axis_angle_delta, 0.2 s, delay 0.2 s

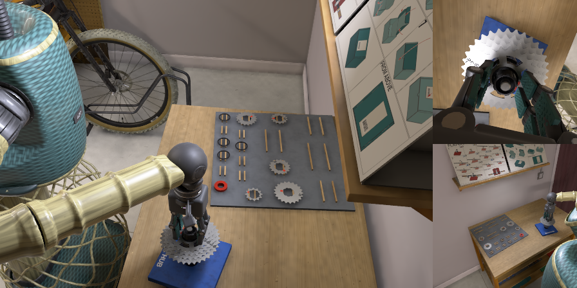R 611 -340 147, 0 0 -100, -100 9 0, 47. Camera 766 -997 1044, -10 73 -67, 99 15 1

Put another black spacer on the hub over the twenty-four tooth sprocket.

position: 0.1 0.1 1.7; rotation: -0.09 -0.97 0.21 0.1; gripper: 4.7
